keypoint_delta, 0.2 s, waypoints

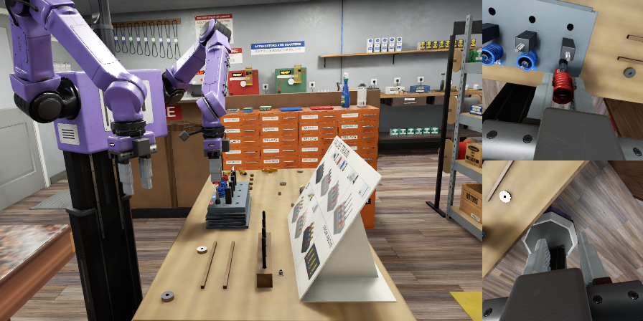R -253 245 772, 0 100 -1, -64 0 -77, 38. L -90 304 1021, 0 100 0, -7 0 -100, 26. Base. Camera 474, -1 25 97, 100 5 0

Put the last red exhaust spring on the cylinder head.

R500500500 L500501500501501510499501490 B500500500
